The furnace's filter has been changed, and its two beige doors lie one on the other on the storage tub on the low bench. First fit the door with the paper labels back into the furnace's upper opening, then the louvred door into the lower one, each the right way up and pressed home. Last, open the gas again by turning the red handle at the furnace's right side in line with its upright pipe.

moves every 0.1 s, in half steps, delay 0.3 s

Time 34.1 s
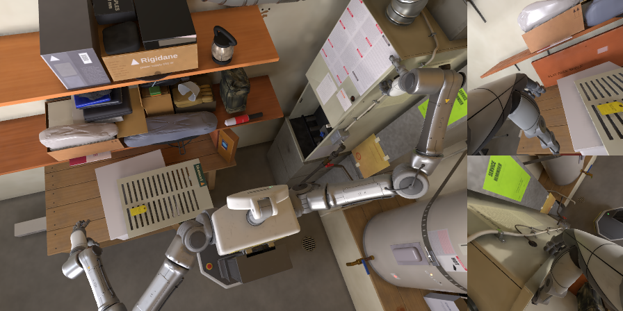C567 R662686420497530595532590472092t510496634i525604635m506605636r489605631e667704321 L360845287508597524556516419104t509510633i525388635m506387635r489387631e432778199

Rm500498499r494489501
hold
Rm500497500
Rt501508500r494488502
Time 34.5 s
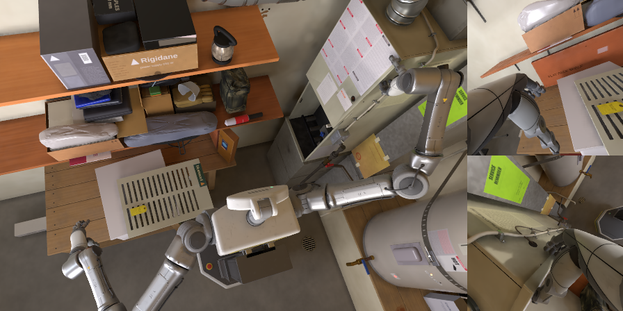C567 R662686420500530595532590471091t510497634i525604635m506605635r490606631e666703321 L359845287508597524556516419104t509510633i525388635m506387635r489387631e431778199

hold
R500506520506498505500t501506501i500501500m501499500r493489502
R504504518505492504500
R507504515505488504500t501505501i500501500m501500500r493490503
R507502512504486502500t501505501
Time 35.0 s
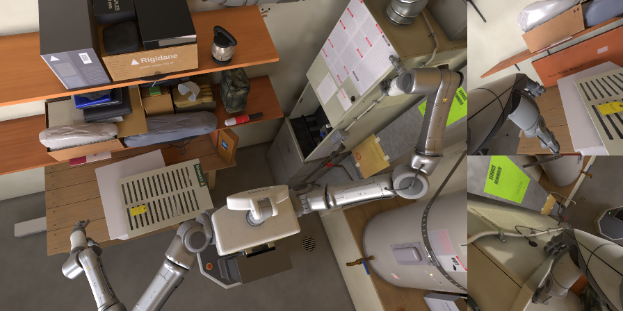C567 R662686420500530595532590472090t510498633i525604635m506605635r490606631e667703321 L359845287508597524556516419104t509510633i525388635m506387635r489387631e431778199

R506502511503486500500m500502500
R505500506503486498500r496492501
R501498502504490495500r497493501
R498498494507496489500t501504501r500495500
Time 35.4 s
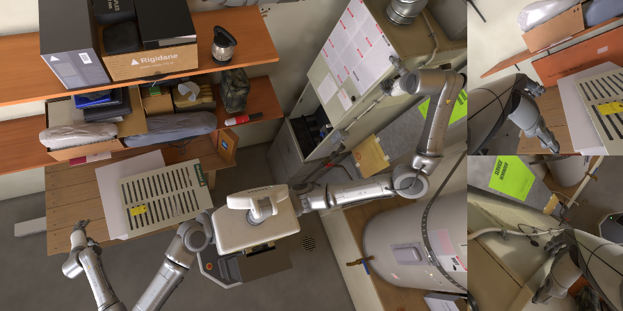C567 R662686421492531595537589474091t510497633i525605635m507604635r486604632e669705322 L360845287508597524556515419104t509510633i525388635m506387635r489387631e432778199

R497496480507500489500r501497500 L500500500
R501496462505500494500t500499500r502499500
R497504454503504498500t499496499r504506499
R486516455505510506500t499495499r504507499
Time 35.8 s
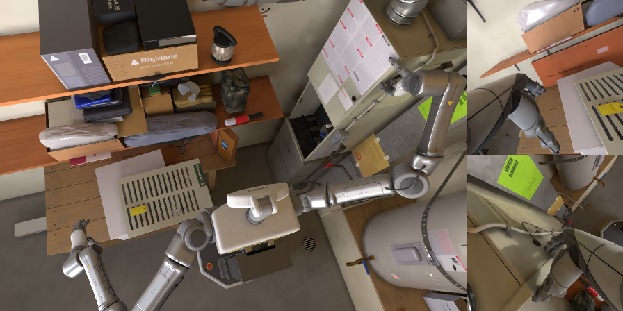C567 R662686420487531594544587478089t510501634i525605635m507606635r483600633e670708321 L360845288508597523556515419104t509510633i525388635m506387635r489387631e432778199

R470530465507518512500r503506499
R453542476508526517500
R444550483509530518500
R441550485510530520500
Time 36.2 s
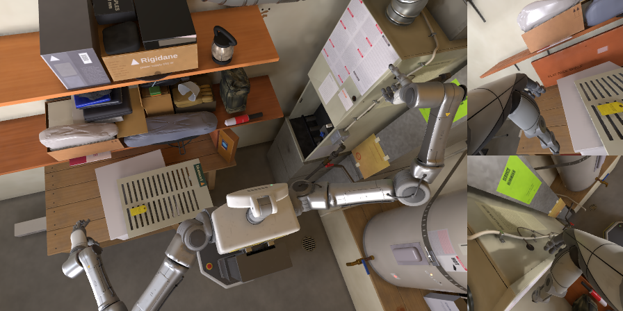C567 R661687412490527596545587480091t510498634i525605635m507606635r487603632e673712315 L360845287508597523556515419104t509510633i525388635m506387635r489387631e432778199

R444552493510528520500
R449556507510528520500
R457562533510528520500e496488524
R465566560512528519500e494486548
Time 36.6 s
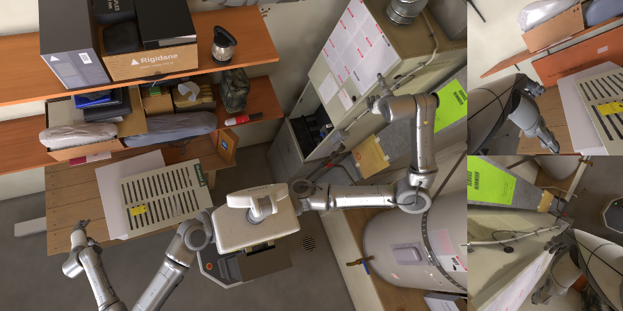C567 R651697407508518598529594480093t510497634i525605635m507606635r488606632e674713309 L359845287508597523556515419104t509510633i525388635m506387635r489387631e432778198

R473572579510526520500e491482560
R475572585510526520500e486478567
R475572585512526519500e477474568
R477570584512526519500e463466567
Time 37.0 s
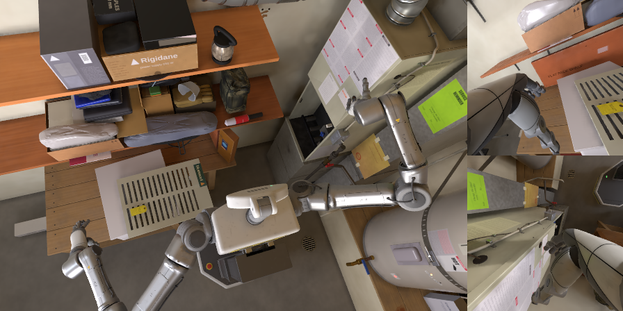C567 R642709413527512596512598485093t510496634i525605635m507606635r488606632e672711313 L359845287508597523556515419104t509510633i525388635m506387635r489387631e432778198

R477570584512526519500
R475570582512526519500e447462575
R477566581511524517500e453478582
R484562581509520515500e462498585
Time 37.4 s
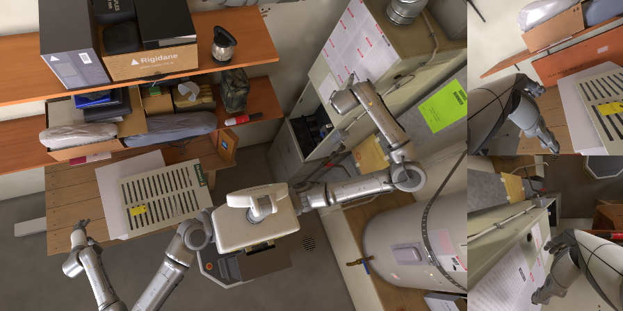C567 R637724430545509589495600492093t510496634i525605635m507606635r488606632e667704327 L360845288507597523556515419104t509510633i525388635m506387635r489387631e432778199

R497550571507514512500e481514573
R512530551506508508500e497520548
R521514534
R523506523
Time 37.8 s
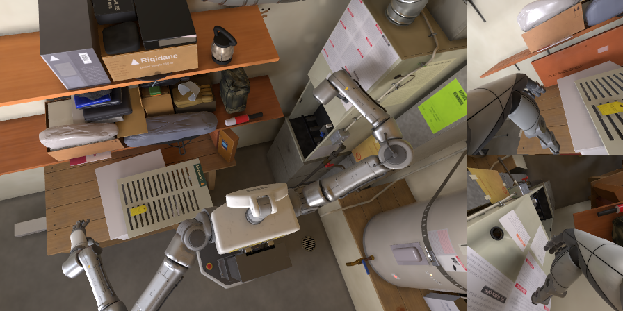C567 R633737445559508580484599501093t510496634i525605635m507606635r488606632e655698344 L359845287508597523556515419104t509510633i525388635m506387635r489387631e432778198

R517500515
hold
hold
hold
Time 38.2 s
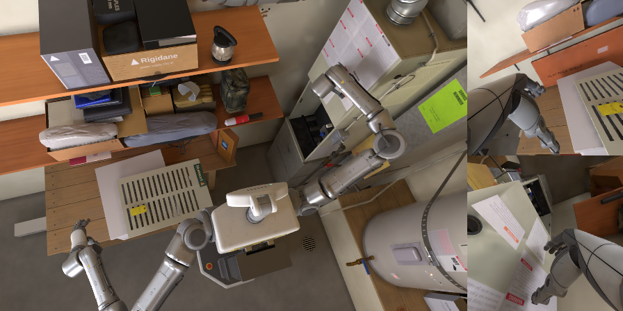C567 R636743456563509577480598506093t510496634i525605635m507606635r488606632e654700351 L359845288508597523556515419104t509510633i525388635m506387635r489387631e432778198

hold
R516500501
R525498503498498501500
R528498503
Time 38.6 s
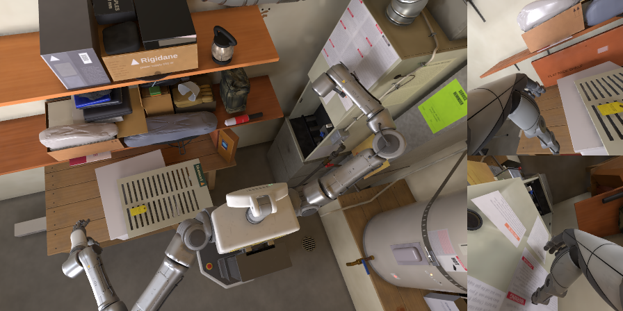C567 R636743457563508577480598506093t510496634i525605635m507606635r488606632e654701351 L359845288508597523556515419104t509510633i525388635m506387635r489387631e432778198

R526498505
R526500508
R531500511500502500500
R539502515
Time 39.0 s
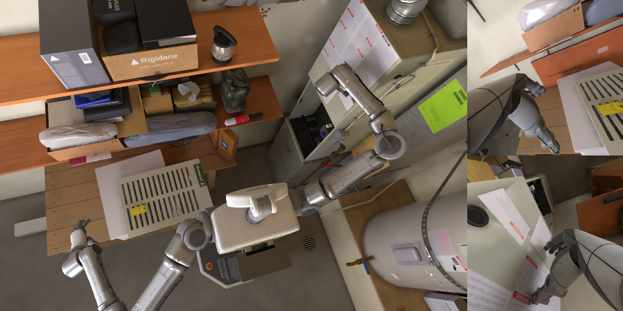C567 R639743458562509578479598505093t510497634i525605635m507606635r488606632e657703351 L359845288508597523556515419104t509510633i525388635m506387635r489387631e432778199

R546504517t499496500 L510492503
R552506521498502501500t499494500 L511492504
R552506525499502498500t499493499
R552504528498502497500t499490498 L515490506
